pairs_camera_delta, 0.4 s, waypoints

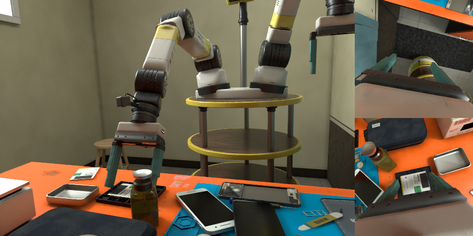R -107 151 572, -15 92 -36, -94 -2 35, 96. L 455 -140 724, 5 99 16, -94 -1 33, 110. Camera 263, -5 -99 -16

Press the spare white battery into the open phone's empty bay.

R: position x=-32 y=-44 z=+21 rotation rx=+3.7 ry=-5.8 rz=-2.5 grip=-12 | L: position x=+0 y=+0 z=+0
